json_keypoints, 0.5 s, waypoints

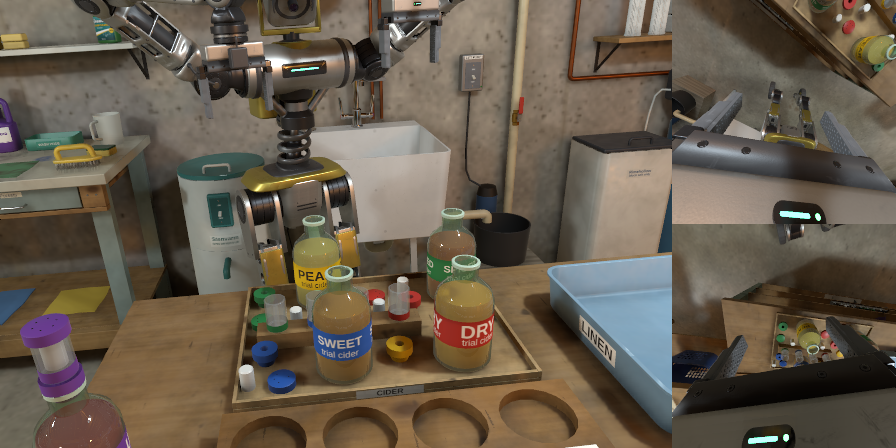R 326 -236 365, 0 0 -100, 0 100 0, 110. L 381 127 427, 0 0 -100, 0 -100 0, 110. Base. Camera 1321 -512 529, -84 39 -38, 45 89 -5
{"right": {"points": [325.6, -236.1, 484.7, 325.9, -300.8, 364.6, 325.9, -170.8, 364.9]}, "left": {"points": [381.0, 126.5, 547.5, 381.3, 61.7, 427.4, 381.2, 191.7, 427.6]}, "base": [0.0, 0.0, 0.000]}

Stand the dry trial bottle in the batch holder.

{"right": {"points": [328.3, -234.5, 484.3, 328.4, -299.4, 364.2, 328.4, -169.4, 364.3]}, "left": {"points": [382.1, 128.7, 546.5, 382.2, 63.8, 426.5, 382.1, 193.8, 426.5]}, "base": [39.5, 4.8, 0.242]}
